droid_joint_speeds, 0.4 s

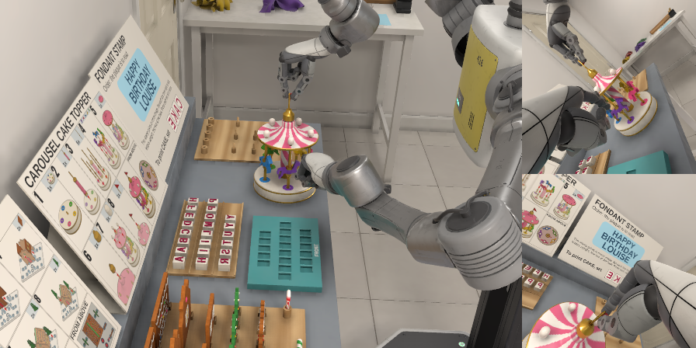R joints 124 47 -105 124 -108 76 -62, 520 -79 1156, 14 -4 -99, 96 -24 14, 0, tips 17 41 134, 18 58 136, 7 48 72, -11 45 64. L joints 47 77 -82 135 -2 -13 55, 472 118 1009, 30 -34 -89, -28 86 -42, 0, tips 27 -85 102, 31 -119 131, 5 -44 70, -10 -41 63. Torso joints 787. Base. Camera 560 1314 1768, 1 -86 -51, -100 -3 3

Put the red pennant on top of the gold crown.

[0.00, 0.00, 0.00, 0.00, 0.00, 0.00, 0.00, 0.95, -0.003, -0.017, 0.000, -0.003, 0.021, 0.000, 0.000, 0.001, 0.003, 0.000, -0.001, 0.006, 0.00, 0.00, 0.00, 0.00, 0.00, 0.00, 0.00, 1.00, 0.000, 0.000, 0.000, 0.000, 0.000, 0.000, 0.000, 0.000, 0.000, 0.000, 0.000, 0.000, 0.000, 0.000, 0.000, 0.000]
